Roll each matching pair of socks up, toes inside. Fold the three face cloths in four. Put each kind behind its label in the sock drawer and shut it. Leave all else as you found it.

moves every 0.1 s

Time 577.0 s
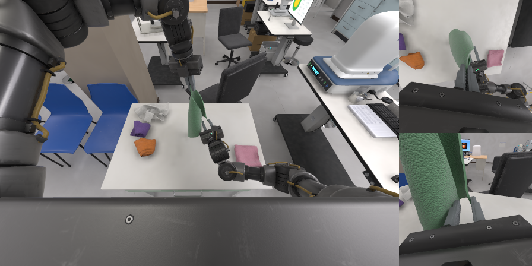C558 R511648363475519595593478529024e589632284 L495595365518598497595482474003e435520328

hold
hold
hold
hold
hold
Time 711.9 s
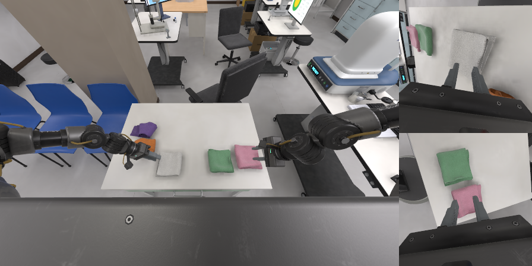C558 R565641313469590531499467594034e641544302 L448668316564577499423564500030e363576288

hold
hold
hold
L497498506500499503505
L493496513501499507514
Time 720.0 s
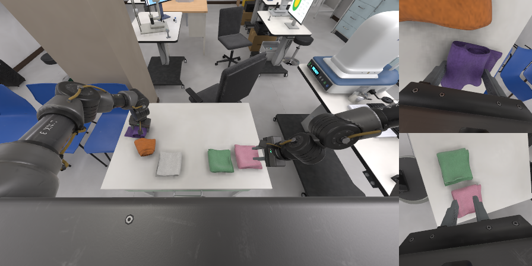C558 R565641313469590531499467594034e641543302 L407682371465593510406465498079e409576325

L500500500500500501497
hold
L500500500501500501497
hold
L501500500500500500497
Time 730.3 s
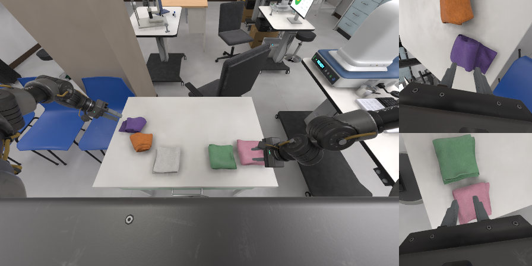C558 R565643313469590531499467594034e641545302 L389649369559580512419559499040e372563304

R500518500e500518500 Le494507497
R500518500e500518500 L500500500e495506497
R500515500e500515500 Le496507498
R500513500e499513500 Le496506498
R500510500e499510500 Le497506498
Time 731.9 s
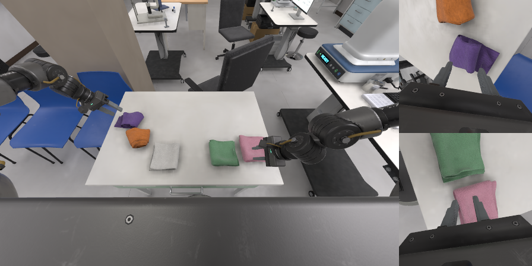C558 R565641313469590531499467594034e641543302 L394638369546588511412547498060e369553302

L517500501499501517508
L517500502500500518500
L516501501500500518506
L515501500500500517500
L516502500499500517504
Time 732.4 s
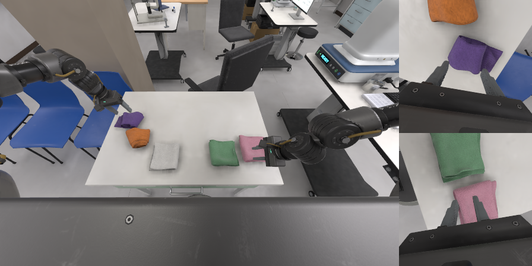C558 R565641313469590531499467594034e641543302 L402638370519598511402519498074e374548307

L516504500499500517500
L517506500500500518505
L515509500500501518500
L513510500500501517504
L508513499500500516500
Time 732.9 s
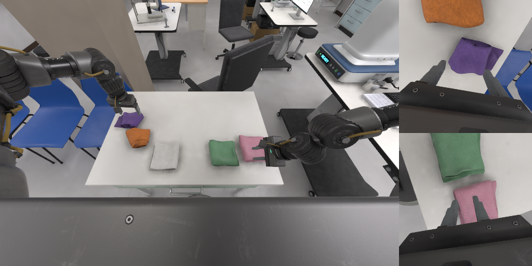C558 R565641313469590531499467594034e640543302 L409641370489599510401489499087e387547317

L504516499500500513500
L501518499500500508500
L500518500
L499512500
hold
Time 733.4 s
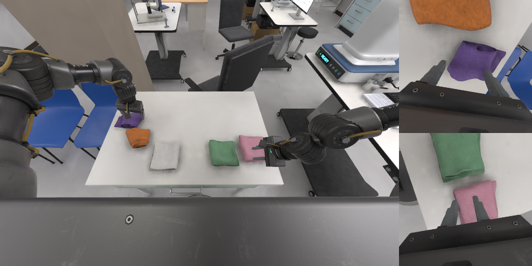C558 R565641313469590531499467594034e640543302 L410649370477597510403477499087e394551322

hold
hold
L500503500
L499505500
L499507500
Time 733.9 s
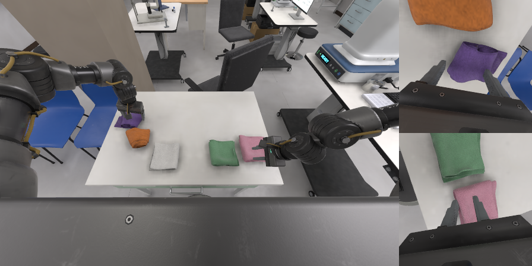C558 R565641313469590531499467594034e640543302 L410650370477597510403477499087e395552322

L499507500
L499507500
L499506500
L500504500
hold
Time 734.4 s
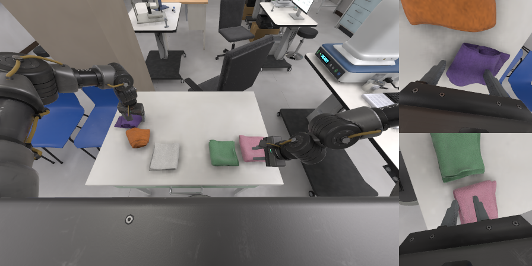C558 R565641313469590531499467594034e641543302 L410653370477597510403477499087e395554322

L500500500501500500500
Le499496499
hold
hold
hold
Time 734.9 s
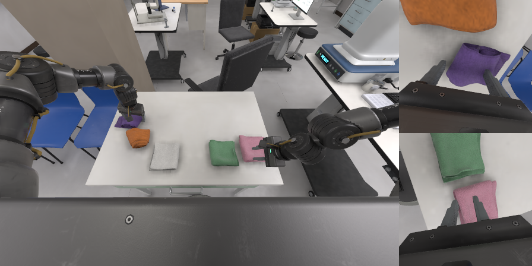C558 R565641313469590531499467594034e641544302 L410654370477597511403477498087e395554322

R500500500
L500501499
L500503499
L500505500
L500506500
L500506500
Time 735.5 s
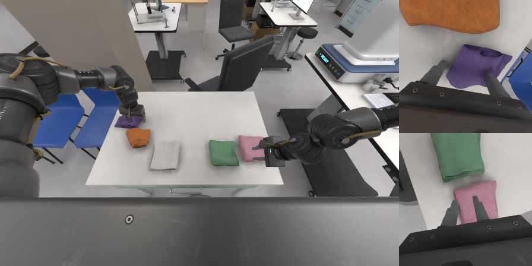C558 R565641313469590531499467594034e641544302 L410655370477597510403477498087e395555322

L500506500
L500500500
hold
hold
hold
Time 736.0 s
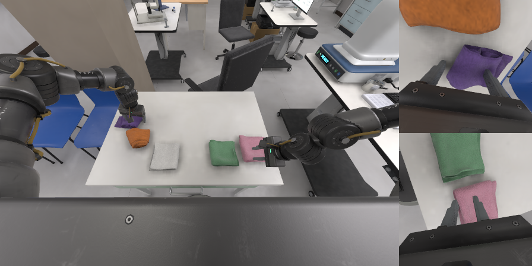C558 R565641313469590531499467594034e641544302 L410656370477597510403477499087e395555322

hold
hold
L499500500500500500494
L498502501500500499500
L497503501500500498486
L496503500500500499500
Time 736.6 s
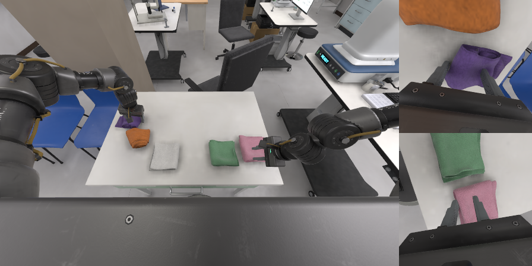C558 R565641313469590531499467594034e641544302 L409656370478597510402478498072e395555322

L495501500500500502490
L493501500500500504500
L495501501500500504492
L493502500500500505500
L494501500500500505492
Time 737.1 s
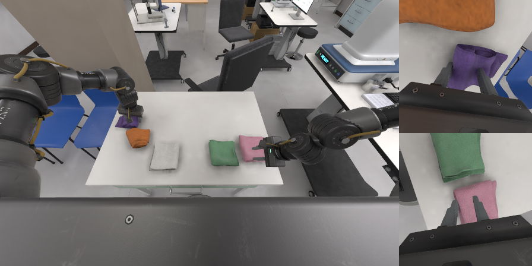C558 R565641313469590531499467594034e640544302 L406656370472595510404472499048e396556323

L492501500500500506500
L494501501500500506492
L494502500500500507500
L495501500500500508493
L494501500500500508500
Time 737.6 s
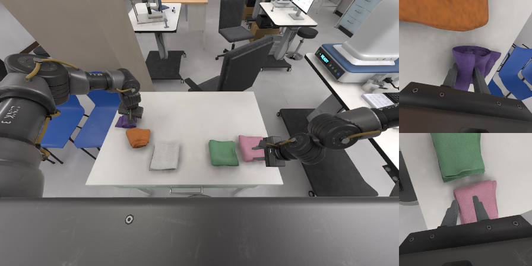C558 R565641313469590531499467594034e640544302 L404656370462592510407462498033e400556325

L495501500500500508493
L494501500500500507500
L495501500500500506490
L496500500500500504490
L496500500500500503490
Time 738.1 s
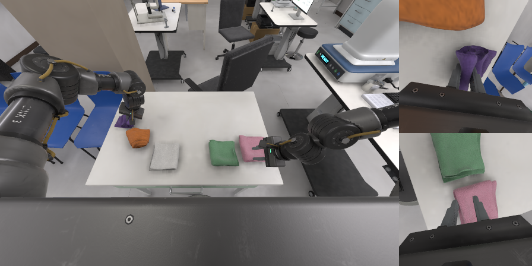C558 R565641313469590531499467594034e640544302 L401656370452587510412452499017e405558327

L496501500500500502490
L497502500500500501491
L499503500500500500491
L499503500500500499492
hold
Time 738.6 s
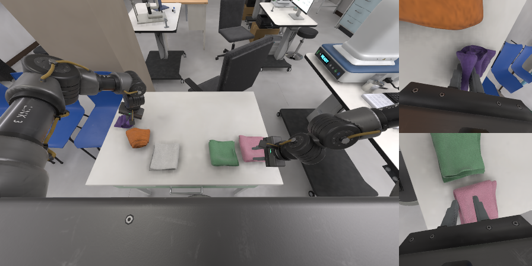C558 R565641313469590531499467594034e640544302 L401656370451587510413451499016e406558327

hold
hold
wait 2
L500503500499500497510
L501503500499500493517
L503503500500499488500
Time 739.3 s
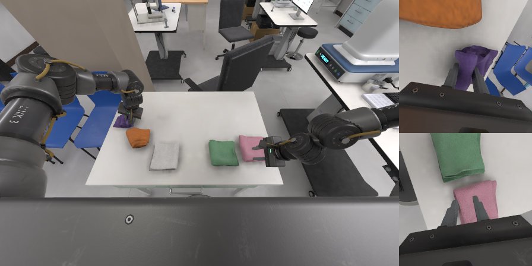C558 R565641313469590531499467594034e640544302 L401656370456589510410456499032e404557326

L507503500500499484514
L510502500500500483500
L513501500500500482508
L510497500500500485500
L508494500500500489500
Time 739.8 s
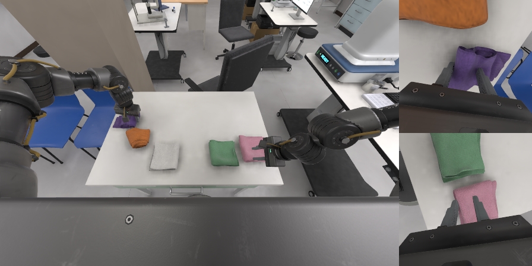C558 R565641313469590531499467594034e640544302 L405656370480598510402480498051e392555320

L506488500
L506482500500500497503
L505478501
L502479500500500501494
L497480500500500502500
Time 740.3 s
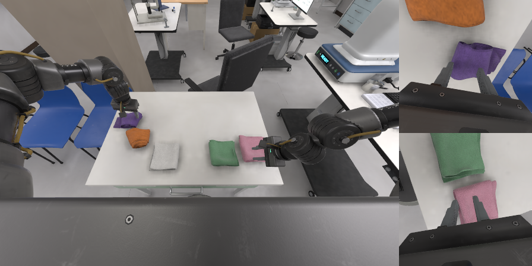C558 R565641313469590531499467594034e640544302 L407647370483598510401483498054e389550319

L493482499500500503492
L491486499499500503500
L492490499499500503500
L495494500
hold
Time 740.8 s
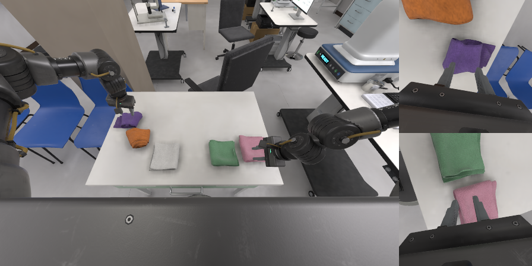C558 R565641313469590531499467594034e641544302 L404641370479597509402479498046e389546318

hold
hold
L498503499
L496507499501499500500
L494511499501498500500
L494513499501498500500
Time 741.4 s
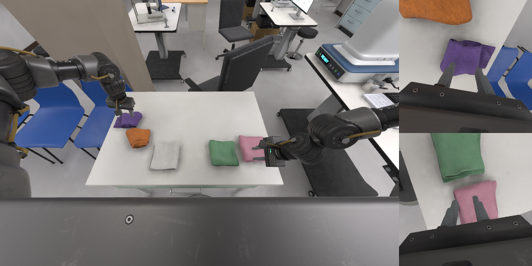C558 R565641313469590531499467594034e641544302 L402644370479597510402479497046e388548318

L496515499
L498516498500499500500
L500516499
L500516500
L500514500
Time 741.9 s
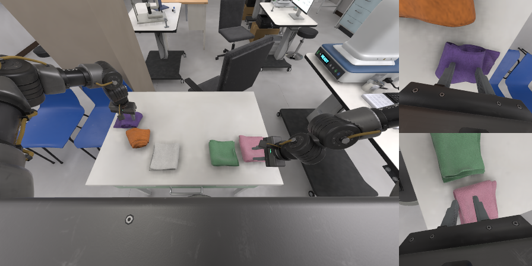C558 R565641313469590531499467594034e641544302 L401651369479597509402479495046e388553318

L499510500
L499505500
hold
hold
L500501500
L500502500
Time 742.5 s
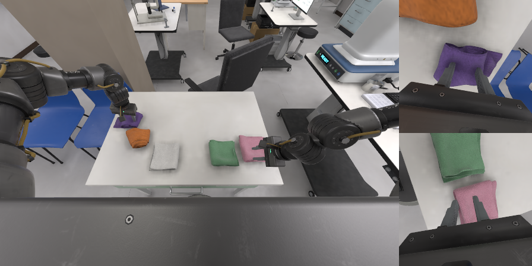C558 R565641313469590531499467594034e641544302 L401654369479597510402479495046e389555319

L500504500
L500504500
hold
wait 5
L499503500500500502497
L499504499500500504493
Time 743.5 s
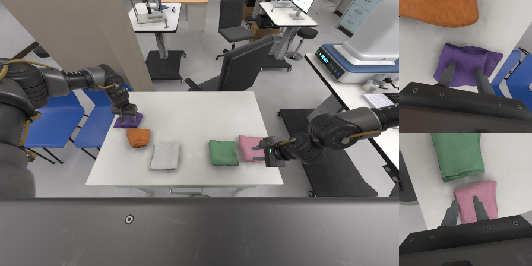C558 R565641313469590531499467594034e641544302 L401655370479597510402479495046e389555319

L498504499500500505500
L497503499499500505495
L495503500499500506500
L495503500499500506495
L495504499500500507500
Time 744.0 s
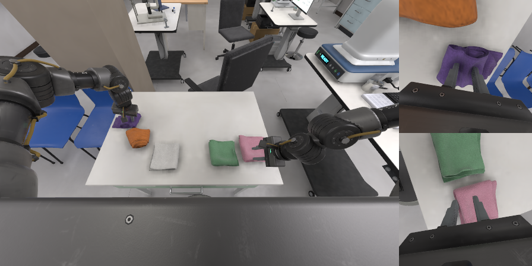C558 R565641313469590531499467594034e640544302 L400655370471595509404471495030e392555321

L496503499500500507495
L495504499499500507500e515501508
L494503500499500507496
L495504500499500507500
L496504500500500506490
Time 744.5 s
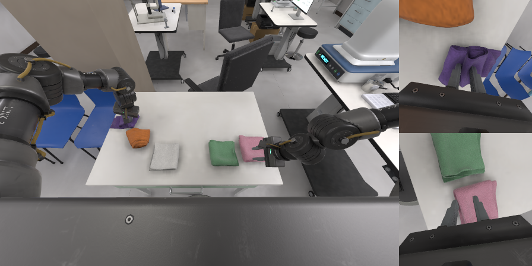C558 R565642313469590531499467594034e640544302 L398655369461592509408461495021e398556324

L496504499500500505490
L495503499500499504494
L497503499499500503494
hold
L499502500
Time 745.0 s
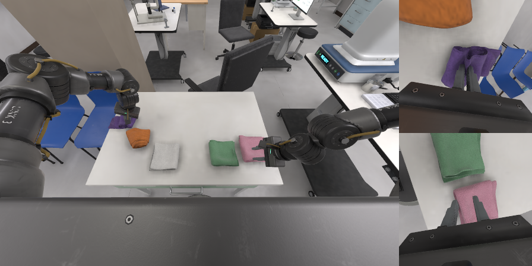C558 R565642313469590531499467594034e640544302 L398655369456589508410456496007e400556325

hold
hold
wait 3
L498500500500499503512
L496497500500499506534
L494494500
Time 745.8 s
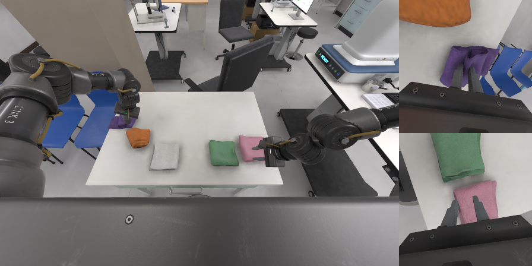C558 R565642313469590531499467594034e641544302 L397654369452588508412453495020e402557326

L492494500500500502534
L490498499500500495500
L490502499500500488510
L491505499500500483500
L493506500501500482500
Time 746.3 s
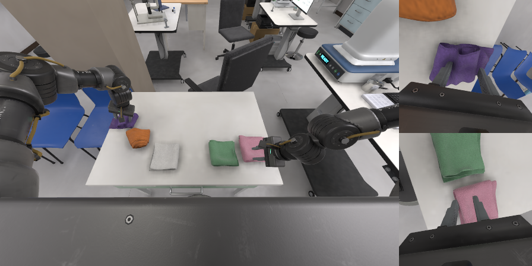C558 R565642313469590531499467594034e640544302 L393653369462592508407463495059e393554321

L496507500501500483500
L498508500501500483500
L499509499501500482500
L499508500501500483497
L500507500501500486500
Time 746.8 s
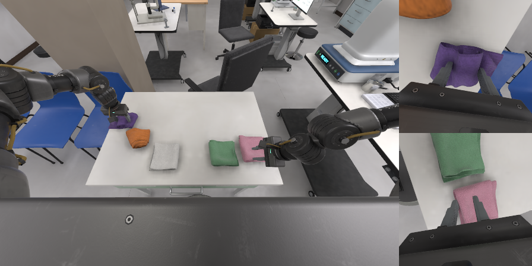C558 R565642313469590531499467594034e640544302 L392656369491599510401491494056e380555313

L500506500500501490500
L500505500500500494500
L501503500
hold
L500503500500501500503
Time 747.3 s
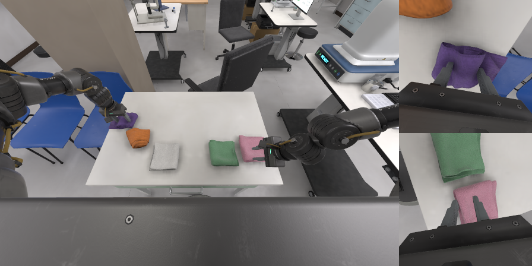C558 R565642313469590531499467594034e640544302 L392657369500599511400501494056e377557310

hold
hold
hold
L500502500500500500497
hold
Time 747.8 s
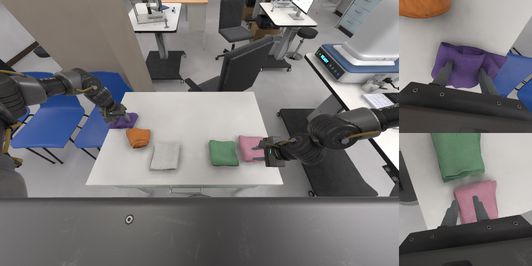C558 R565642313469590531499467594034e641544302 L392657369501599511400502495056e377557310

hold
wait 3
L500503500499500501494
hold
hold
hold
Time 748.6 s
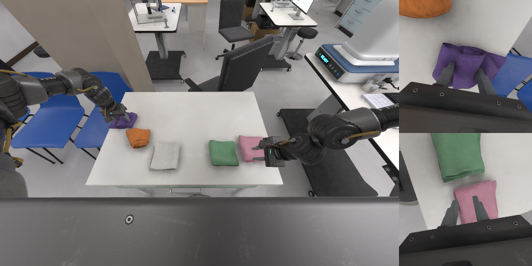C558 R565642313469590531499467594034e640544302 L392657369501599510400501495050e377557310

L499502500500500500494
hold
L499503500
L500503500500500501493
hold
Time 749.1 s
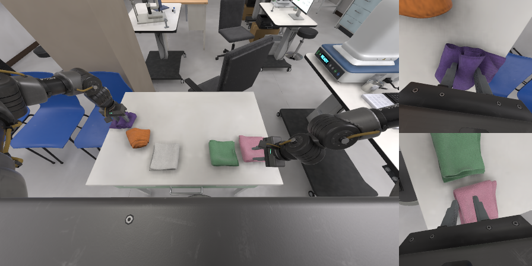C558 R565642313469590531499467594034e640544302 L392657369501599511400502495038e377557310

hold
hold
L500503500500500500494
hold
hold
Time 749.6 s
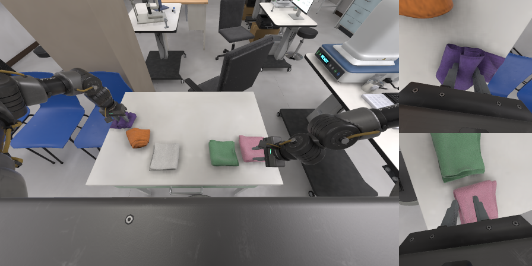C558 R565642313469590531499467594034e640544302 L392657369501599511400502495033e377557310

hold
L500503500500500501493
hold
hold
hold
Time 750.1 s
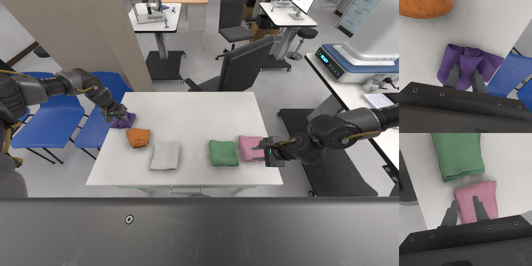C558 R565642313469590531499467594034e640544302 L392657369501599511400501494027e377557310

L500503500499500500493
hold
hold
hold
L500503499500500500490
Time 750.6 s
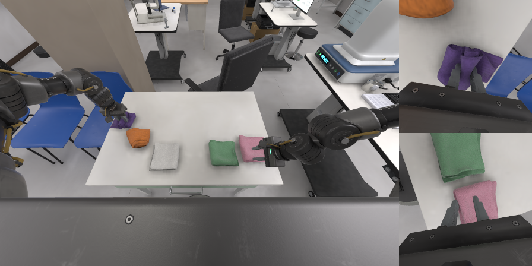C558 R565642313469590531499467594034e640544302 L392657369501599511400501494018e378557311

L500503499500500500490
L500503500500500501492
L500503500500500501492
L500503500500500500492
L499503500499500500492
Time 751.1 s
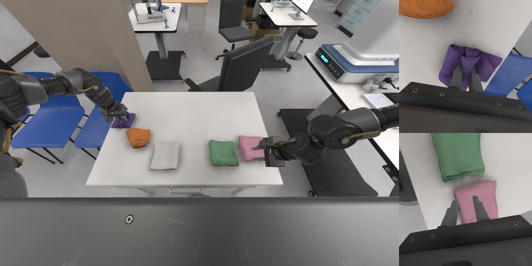C558 R565642313469590531499467594034e640544302 L393657369501599511400501494015e377557310

L499503500499500500493
hold
hold
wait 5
L500499500
L501494501500500501500
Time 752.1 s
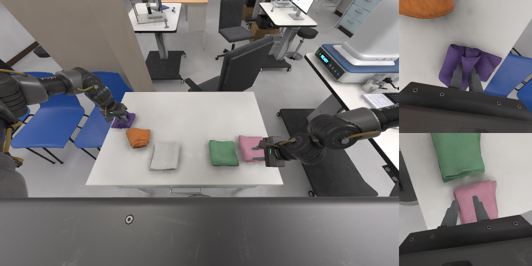C558 R565642313469590531499467594034e641544302 L393656369501599510400501494015e378557311

L503488502
L505483502500501501500
L507479502500501502500
L507478503
L508478503500500502500
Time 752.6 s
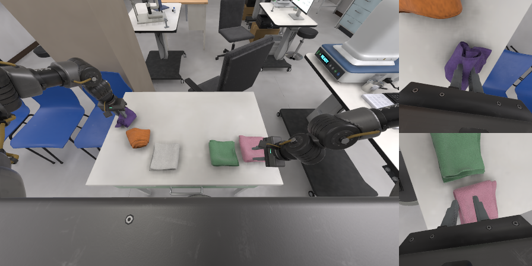C558 R565642313469590531499467594034e641544302 L395647370498599511400499495015e378552311

L508479503500500503500
L510480502500500503500
L511480502500500503500
L511481503499500503500
L512482503499500503500
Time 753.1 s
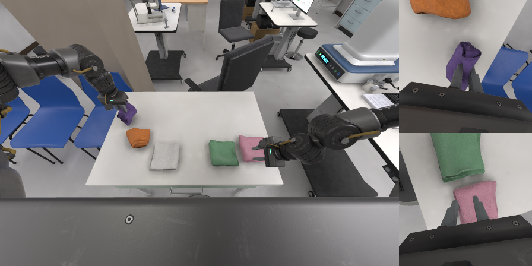C558 R565642313469590531499467594034e641544302 L401637372493599510400494495014e381546313

L513485503500500503500e513486508
L514486503500500504500e512487507
L516486503500500504500
L517487503499500504500
L515491502499500504500
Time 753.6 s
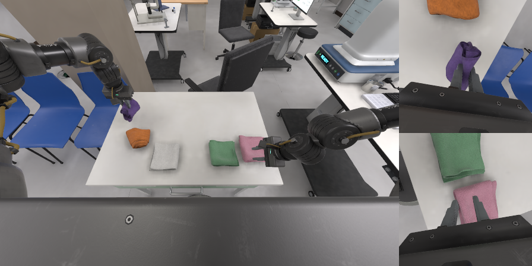C558 R565642313469590531499467594034e641544302 L408630373487599510401487495014e388540317

L512494502
L506497501
hold
hold
hold
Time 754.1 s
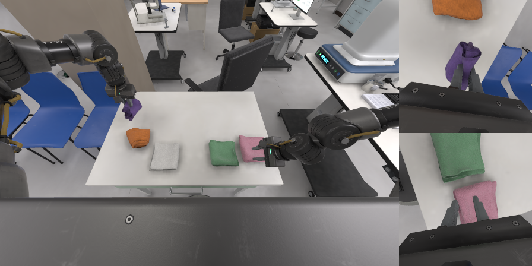C558 R565642313469590531499467594034e641544302 L410629374486599509401486495014e391539319

hold
hold
hold
hold
hold
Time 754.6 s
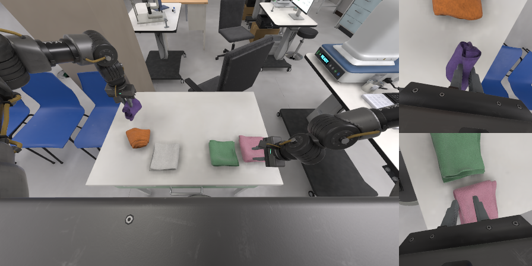C558 R565642313469590531499467594034e641544302 L410629374486599509401486495014e391539319

hold
hold
hold
hold
hold
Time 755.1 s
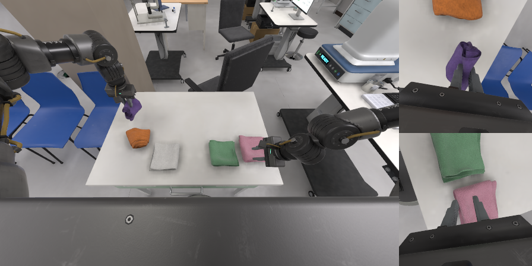C558 R565642313469590531499467594034e641544302 L410629374486599509401486495014e391539319

hold
hold
L503502500501500500510
L505503501501500500504
L506505501
L506505501
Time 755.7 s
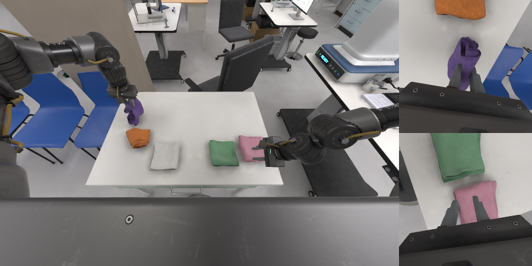C558 R565642313469590531499467594034e641544302 L412630374486598510401486495019e391540319

L505505500
L505505500500500500504
L505505500
L505505501500500500506
L505505501
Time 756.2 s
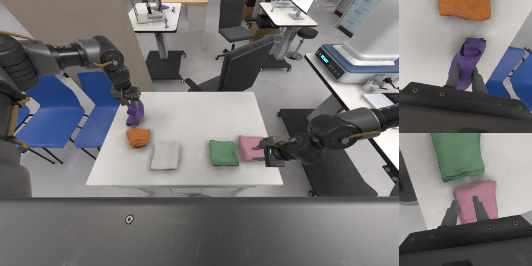C558 R565642313469590531499467594034e641544302 L414633374486598510401486495026e393542321

L505506501
L503504500
hold
hold
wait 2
L500500500500500500490
